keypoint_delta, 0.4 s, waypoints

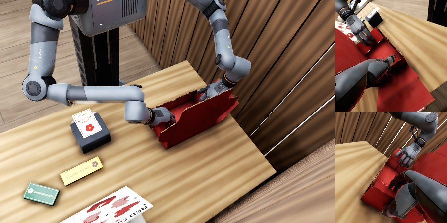R 109 995 559, 10 99 4, 89 -11 45, 51, tips 17 14 124, 27 80 125, 6 82 125, -16 80 121. L 354 978 693, 29 94 16, 81 -33 49, 0, tips 67 -95 79, 27 -81 105, 6 -85 111, -16 -79 106. Base. Camera 1055, 12 84 52, 99 -14 0

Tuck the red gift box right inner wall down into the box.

R509506495500497497484504498t500505500i500495500m500499500r500495500 L501517499502496511502497512t500500500i500498500m500500500r500494503 B500500500
